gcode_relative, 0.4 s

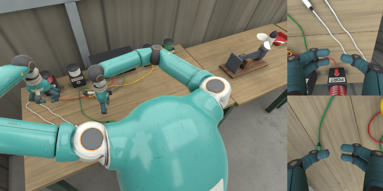R 349 137 882, -2 -1 -100, 94 -33 -1, 22, tips 0 -20 130, 12 19 131, -12 19 130. L 458 377 930, 1 0 -100, 12 99 0, 22, tips 0 20 130, 12 -19 130, -12 -19 131. Base. Camera -175 189 1614, 55 -28 -79, -42 -91 2

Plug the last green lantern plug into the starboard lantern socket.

T1 G91 G1 X-33.3 Y10.2 Z-3.7 A0.0 B-0.3 C-23.5 S22.5
T2 G91 G1 X0.0 Y0.0 Z0.0 A0.0 B0.0 C0.0 S22.2
